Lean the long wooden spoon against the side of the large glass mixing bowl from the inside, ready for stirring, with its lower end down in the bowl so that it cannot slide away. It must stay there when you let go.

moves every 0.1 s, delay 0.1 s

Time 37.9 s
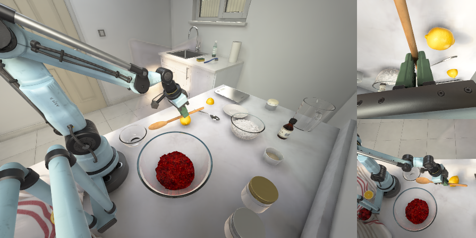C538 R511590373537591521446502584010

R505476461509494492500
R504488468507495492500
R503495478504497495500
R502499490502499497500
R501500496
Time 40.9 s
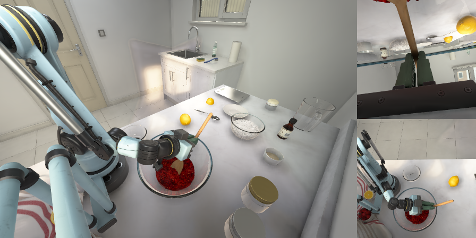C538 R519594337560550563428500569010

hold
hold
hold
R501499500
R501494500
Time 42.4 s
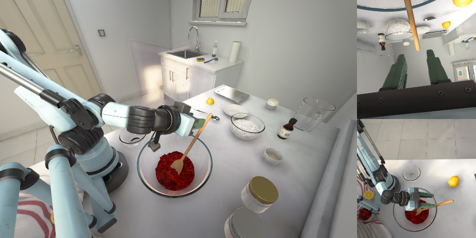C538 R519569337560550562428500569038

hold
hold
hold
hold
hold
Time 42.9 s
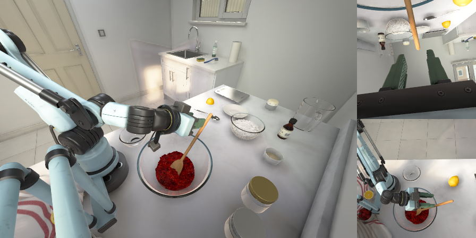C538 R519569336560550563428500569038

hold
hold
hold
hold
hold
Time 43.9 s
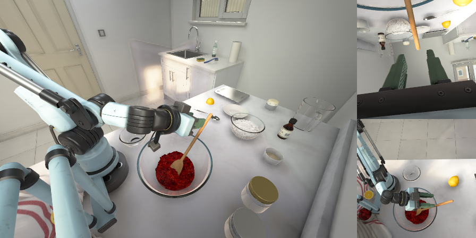C538 R519569336560550563428500569038

done
